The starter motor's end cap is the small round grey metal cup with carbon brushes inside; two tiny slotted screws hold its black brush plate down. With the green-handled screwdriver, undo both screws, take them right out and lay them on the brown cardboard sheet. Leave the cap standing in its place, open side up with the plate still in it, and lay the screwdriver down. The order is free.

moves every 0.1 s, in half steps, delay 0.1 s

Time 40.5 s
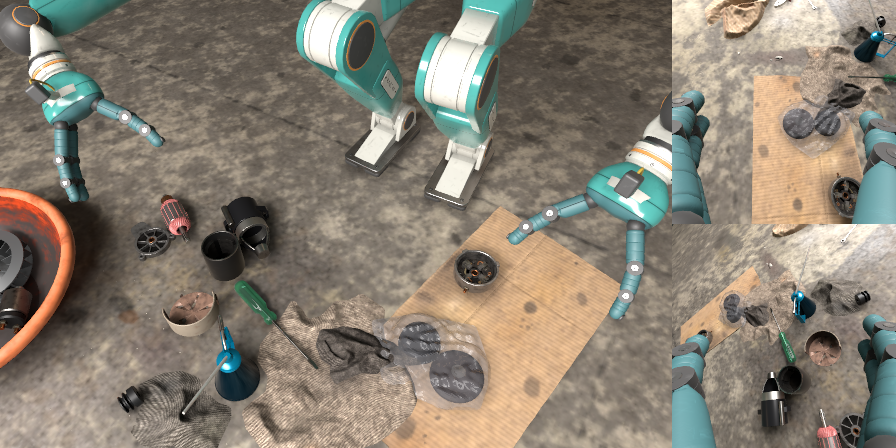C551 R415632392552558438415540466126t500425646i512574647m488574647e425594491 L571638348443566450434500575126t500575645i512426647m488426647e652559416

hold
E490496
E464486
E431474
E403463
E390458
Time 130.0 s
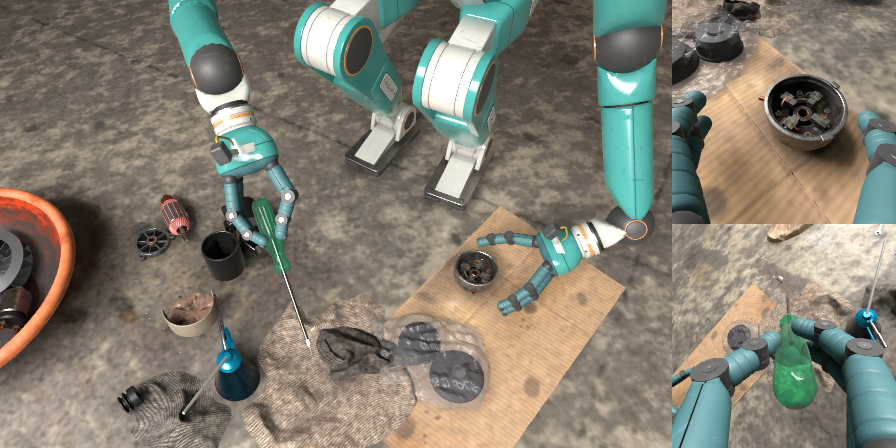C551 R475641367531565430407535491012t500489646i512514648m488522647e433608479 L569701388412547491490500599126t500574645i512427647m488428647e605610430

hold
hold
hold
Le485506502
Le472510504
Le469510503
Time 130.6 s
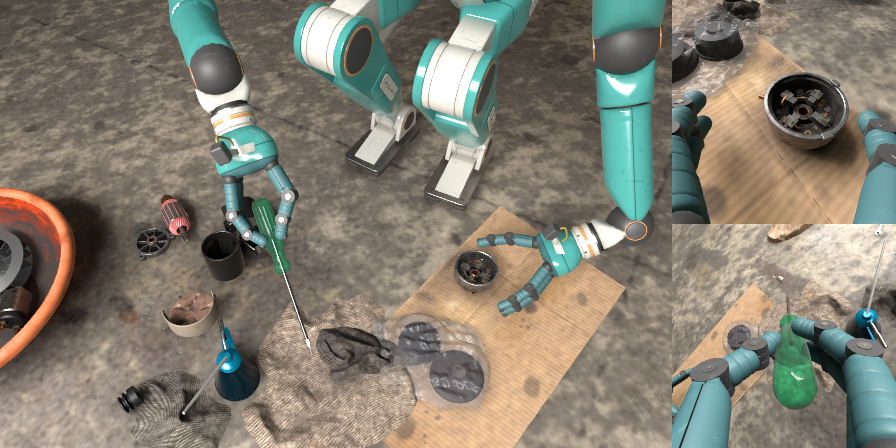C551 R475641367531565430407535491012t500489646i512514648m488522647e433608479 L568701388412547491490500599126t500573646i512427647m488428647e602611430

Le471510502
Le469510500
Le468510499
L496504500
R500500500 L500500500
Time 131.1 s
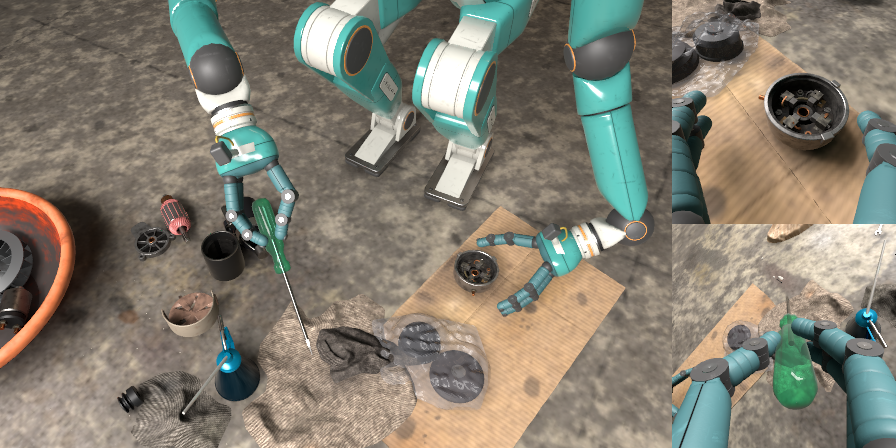C551 R475641367531565430407535491012t500489646i512514648m488522647e433608479 L568701388412547491489500599126t500573646i512427647m488428647e595613430

hold
hold
hold
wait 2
L501508497500502500500
L498514494500506500500
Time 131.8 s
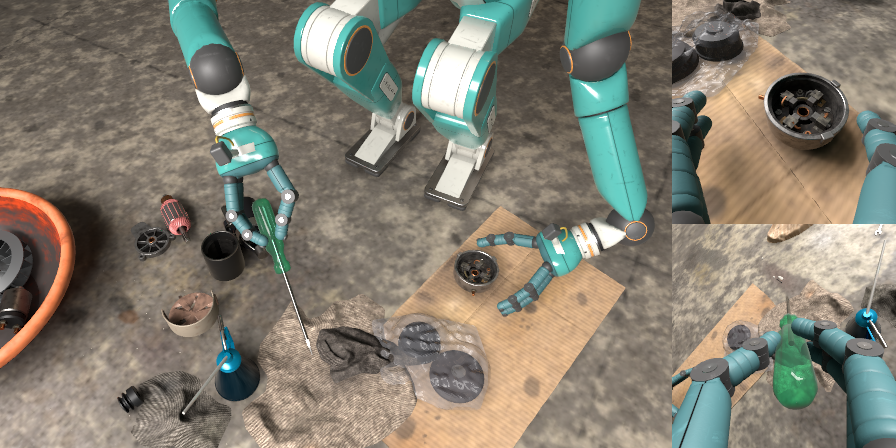C551 R475641367531565430407535491012t500489646i512514648m488522647e433608479 L569701388412547491490500600126t500573646i512427647m488428647e595613429

L492516495498508501500
L486516497498506501500
L483512499
L481506503
L481504503
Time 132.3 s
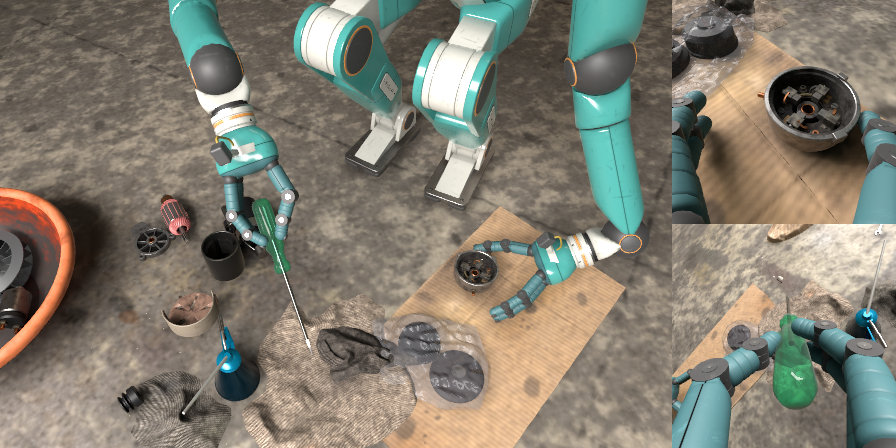C551 R475641367531565430407535491012t500489646i512514648m488522647e433608479 L566705387412547495494500600126t500573646i512427647m488428647e594615424

L484504501
hold
L498502501
hold
hold
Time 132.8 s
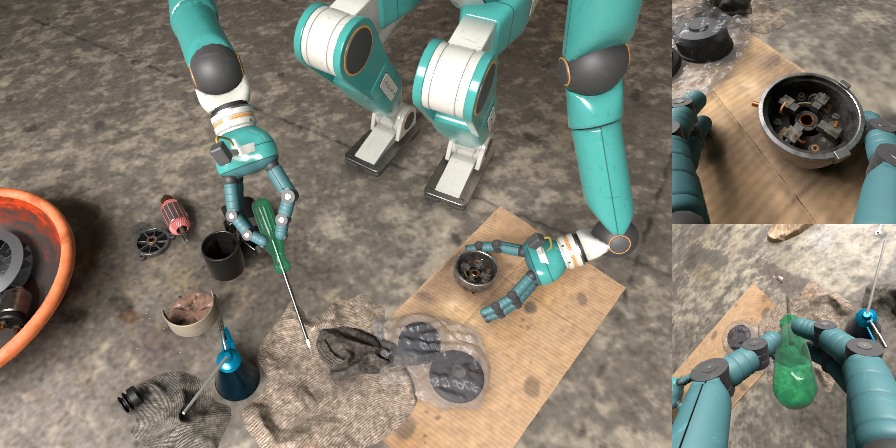C551 R475641367531565430407535491012t500489646i512514648m488522647e433608479 L563705388412547495494500600126t500572646i512429647m488429647e593615424

Lt500496500i500504500m500504500
Lt500488500i500512500m500512500
Lt500488500i500512500
Lt500494500i500511500m500511500
Lt500507500i500511500m500511500
L500500500i500511500m500511500
Li500511500m500511500
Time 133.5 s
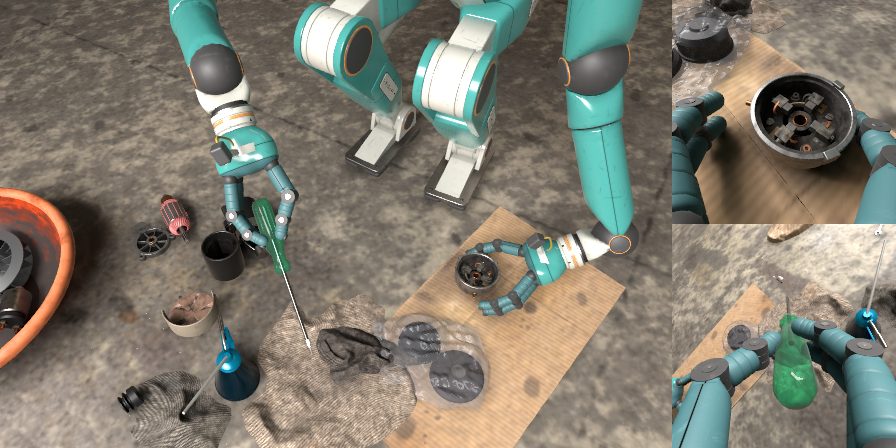C551 R475641367531565430407535491012t500489646i512514648m488522647e433608479 L563705387412547494494501600105t500567646i512446647m488445647e593615424

Li500511500m500512500
Li500511500m500512500
Li500510500m500512500
Li500505500m500505500
Li500504500m500505500
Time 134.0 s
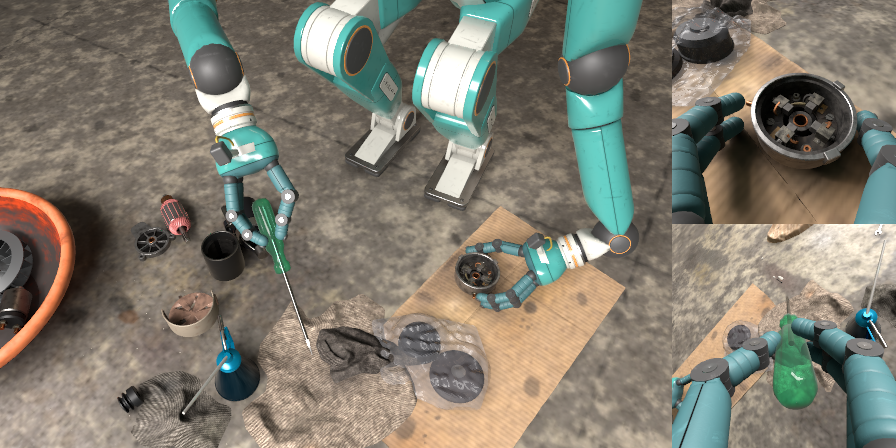C551 R475641367531565430407535491012t500489646i512514648m488522647e433608479 L563705387412547494494501600093t500571646i512462647m488460647e593615424

Lt500492501m500502500
Lt500487501i500504499m500504499
hold
hold
Lt500491500i500507500m500510500
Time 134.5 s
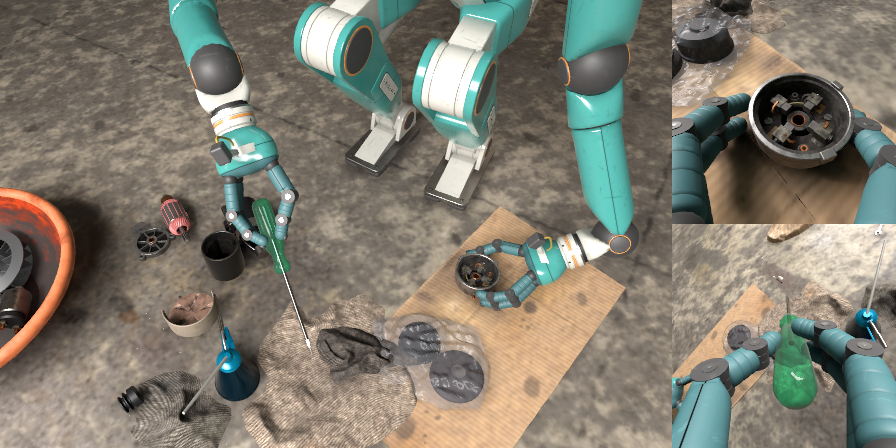C551 R475641367531565430407535491012t500489646i512514648m488522647e433608479 L563705387412547494494501600080t500560647i512465646m488460646e593615424

Lt500491500i500509500m500511500
Lt500491500i500511499m500512499
Lt500490500i500515498m500510499
Lt500488500i500515497
Lt500487500m500509499
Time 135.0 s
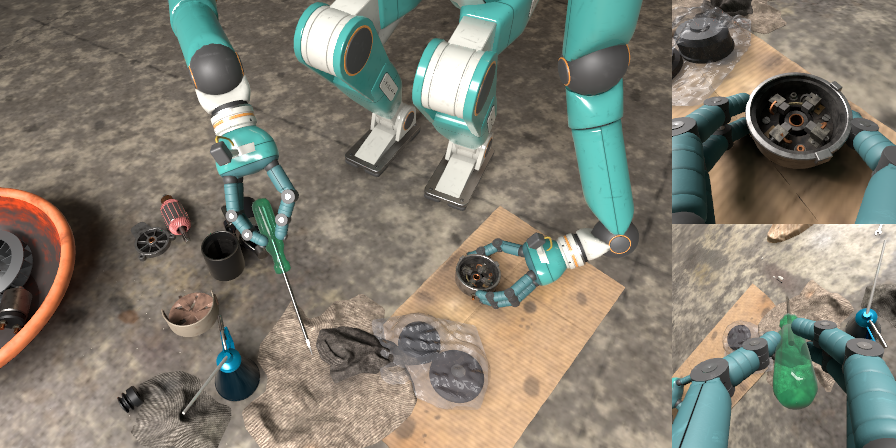C551 R475641367531565430407535491012t500489646i512514648m488522647e433608479 L563705387412547494494501600075t500557645i512466647m488466646e593615424

hold
L500500500t500485501i500516497m500510499
R502496499504496502500 L500494496t500484501i500517496m500511498
R505492497507492507500 L499486491
R507488493509490511500 L501476483t500482501i500518496m500512498
R509486492512488511500 L500466474
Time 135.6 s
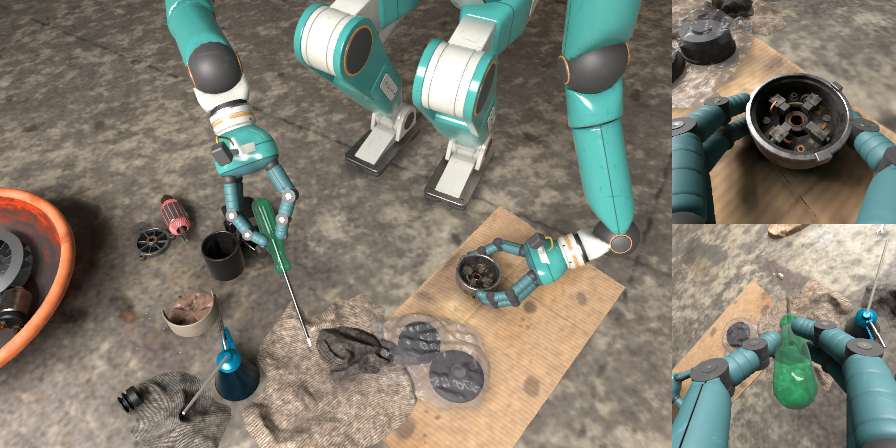C551 R476640367531568434406532489012t500489646i512514648m488522647e431608474 L563703386412547495494500600074t500557645i512466647m488466646e593614426

R511484491516484514500 L499452461t500480501i500519496m500513498
R512482490518480517500 L496442448t500479500i500520495m500514497
R514480489521478518500 L475446438t500478500i500521495
R513480487522478519500 L450458437500498500500t500477500m500515497
R513480487522480519500 L429474441t500476500i500522495m500516497
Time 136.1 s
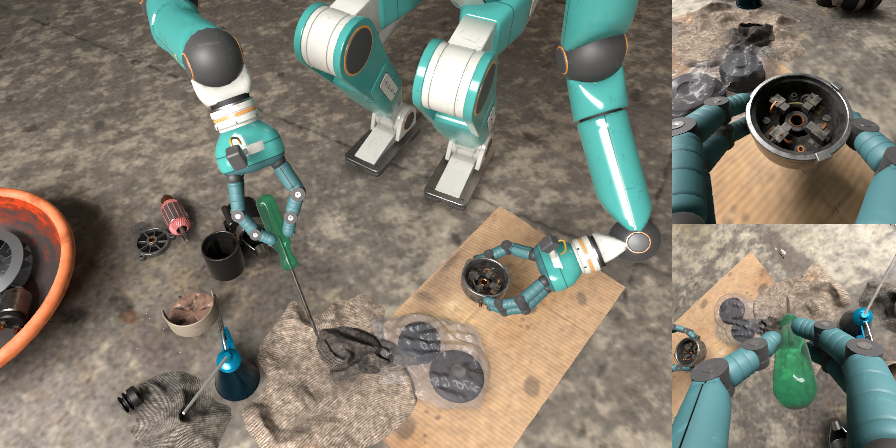C551 R480635364529583453405519475012t500489646i512514648m488522647e427603455 L558690371412547494494500600074t500557645i512466647m488466646e592614429

R514480489519480519500 L418488445501496502500t500475500i500523494
R516478488519478519500 L413496449499496503500t500474500m500517497
R514480489521478518500 L413498453498496501500t500473499i500524493m500518496
R514480489521480518500e509464424 L410500462500496500500t500472499i500525493
R516480488519480519500 L405500470500496500500t500471499m500519496
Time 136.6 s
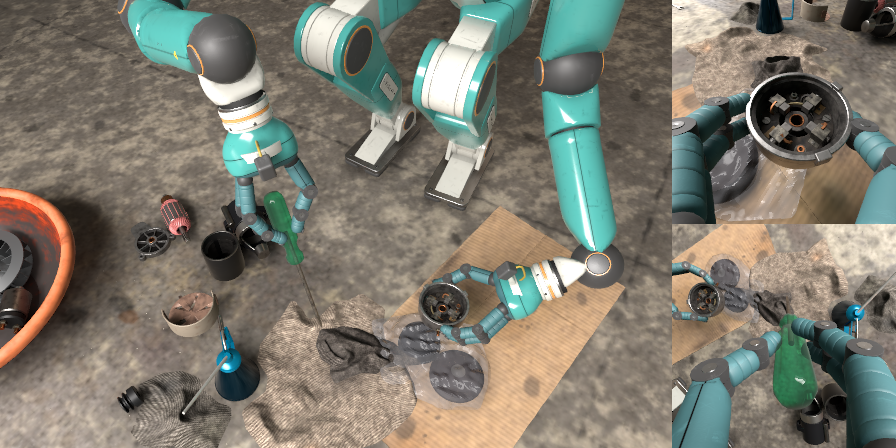C551 R483631362522594473409510460012t500489646i512514648m488522647e428595434 L537688359412547492491500600073t500557645i512466647m488467646e581617422

R518482487519478519500 L404504483t500470499i500526493
R517484489521480518500 L403508493t500469498i500527492m500520495e463504490
R519484488522480519500 L400510502t500468498m500521495e476502492
R521490489519480519500e528458435 L404510509t500467498i500528492m500522495e479500490
R526506496513486513500e519464455 L418508509e485500488
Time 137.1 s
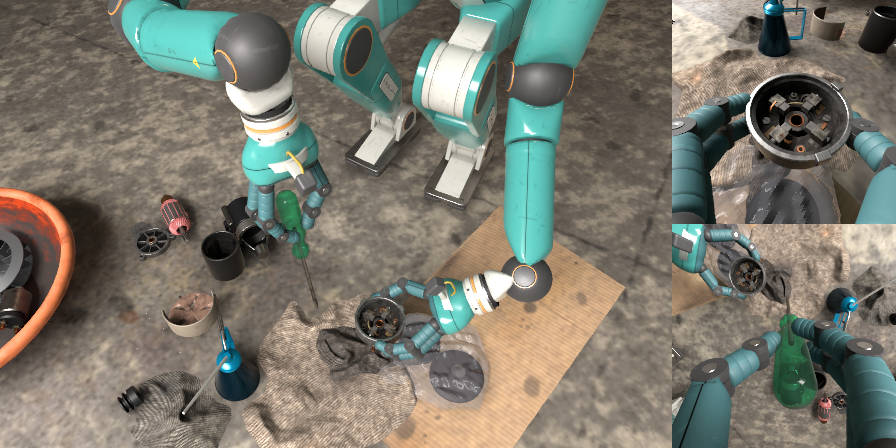C551 R488627359507600494417503444012t500489646i512514648m488522647e436586416 L510691356412547491490500599073t500557645i512466647m488467646e571618419

R527524502507492507500e518486477 L432506508t500465498i500529491m500523494e484500486
R525530503505496504500 L454506506t500464497i500530491m500524494e487500491
R523526502503496501500 L472502504e494500494
R515518502500498500500 L487500501t500462496i500531490m500525493e500500496
R511514502
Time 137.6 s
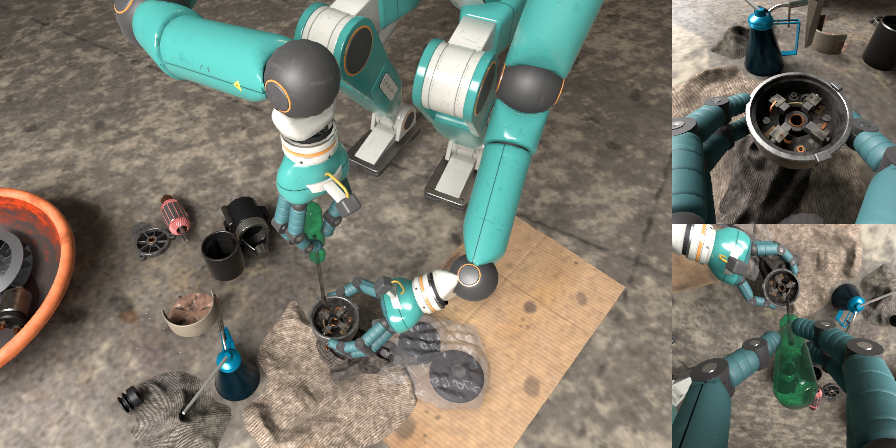C551 R494633360502600500421502439012t500489646i512514648m488522647e441585412 L496692357412547491490500599073t500556645i512466647m488467646e569618416

R507508500
hold
hold
R498500501500492500500
R496502500497482499500
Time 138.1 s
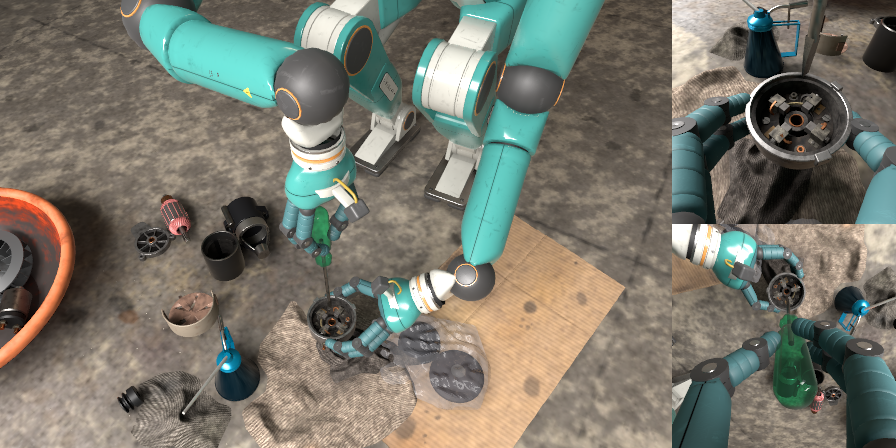C551 R495634360502600500423501437012t500489646i512514648m488522647e441585413 L496692357412547491490500599073t500556645i512466647m488467646e569618416

R493504500494466499500
R491506501493450500500 L500500500t500461496i500532489
R489508502492436498500 L500500500499500498500
R487510501490426499500e464482506
R484510501490422499500e462478507
